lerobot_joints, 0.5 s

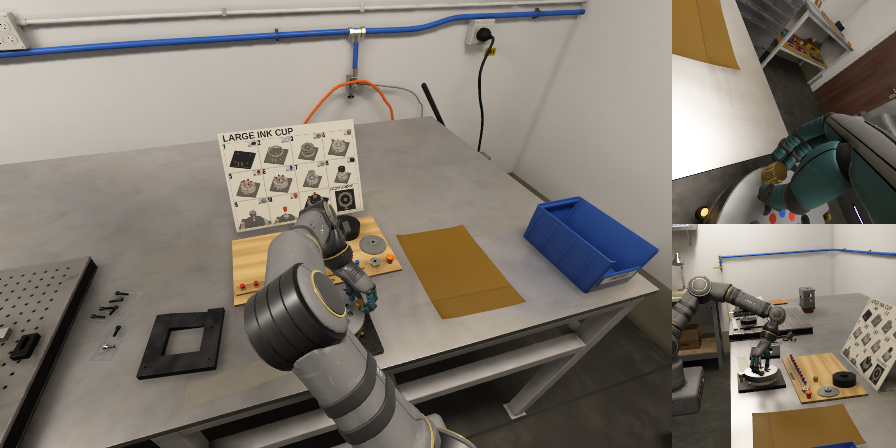R joints 133 -45 123 94 11 88 132, 414 -28 74, 0 0 -100, -83 -56 0, 24, tips 12 21 104, 20 58 105, 5 58 105. Torso joints 579. Base. Camera 21 136 661, 73 -21 -65, -27 -96 0
{"j1.pos": 133.2, "j2.pos": -44.6, "j3.pos": 123.3, "j4.pos": 94.0, "j5.pos": 11.4, "j6.pos": 88.0, "j7.pos": 132.3, "grip.pos": 30, "thumb_x.pos": 12.5, "thumb_y.pos": 20.7, "thumb_z.pos": 104.4, "index_x.pos": 19.8, "index_y.pos": 57.7, "index_z.pos": 104.9, "middle_x.pos": 4.8, "middle_y.pos": 57.8, "middle_z.pos": 105.5, "t1.pos": 579.3, "forward.pos": 0.0, "left.pos": 0.0, "turn_left.pos": 0.0}

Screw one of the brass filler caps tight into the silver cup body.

{"j1.pos": 117.3, "j2.pos": -30.6, "j3.pos": 121.1, "j4.pos": 112.5, "j5.pos": -10.5, "j6.pos": 63.1, "j7.pos": 113.1, "grip.pos": 30, "thumb_x.pos": 12.6, "thumb_y.pos": 20.2, "thumb_z.pos": 104.3, "index_x.pos": 19.7, "index_y.pos": 57.8, "index_z.pos": 104.9, "middle_x.pos": 5.8, "middle_y.pos": 57.8, "middle_z.pos": 105.5, "t1.pos": 579.4, "forward.pos": 0.1, "left.pos": 0.0, "turn_left.pos": 0.0}
